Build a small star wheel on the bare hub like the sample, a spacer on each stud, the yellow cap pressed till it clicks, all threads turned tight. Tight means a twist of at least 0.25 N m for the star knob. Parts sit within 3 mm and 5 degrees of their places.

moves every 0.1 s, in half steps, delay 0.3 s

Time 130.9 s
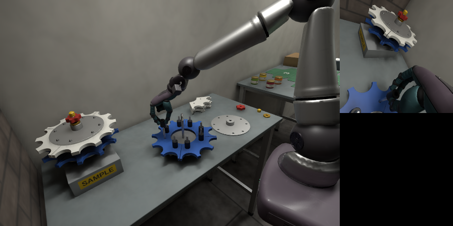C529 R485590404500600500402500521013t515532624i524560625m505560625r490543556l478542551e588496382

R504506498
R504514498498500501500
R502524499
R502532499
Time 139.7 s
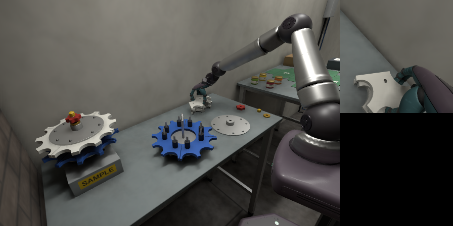C529 R535615496500600501423500564057t515512624i524585626m507585625r490540563l479539557e612517428

Rt502526495m500488498r500500497l500500498
hold
R499498498r500501497l500501498
R498498496
hold
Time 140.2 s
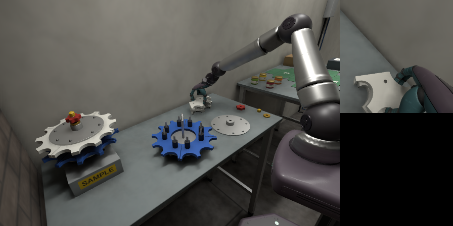C529 R535615496500600501423500564057t515512624i523583625m507583625r490540559l479540554e612517428

hold
Rm499488498r499501499l500501499
hold
hold
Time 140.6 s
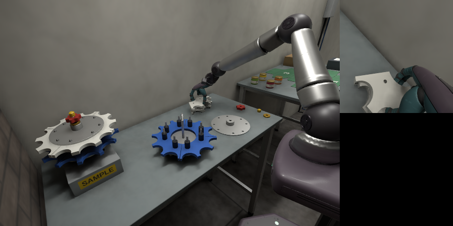C529 R534615496500600501423500564057t514512624i523583625m507584625r490541557l479541552e612517428

R501474497
R501446497500502500500
R501406497500508500500
R500376496500512500500e503450451
R497358490500518500500e496442438
R494354485500522500500
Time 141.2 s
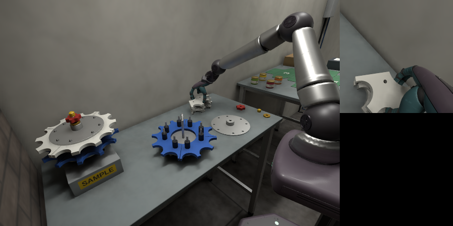C529 R534611496500600501424500565057t514512624i523583625m506583625r490542556l478542551e612516427

R486360471500528500500
R478376452500534500500
R469408430500540500500
R462438414500546500500
